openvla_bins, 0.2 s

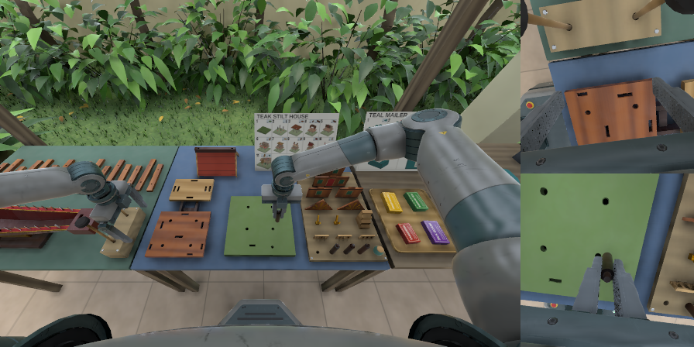R 70 159 735, 0 64 77, 100 0 0, 16. L -461 177 699, 0 64 77, 0 -77 64, 128. Base. Head 0 50. Camera 1550, 0 -64 -77

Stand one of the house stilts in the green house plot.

97 112 142 128 128 128 0 128 128 128 128 128 128 255 128 128 128 128 128
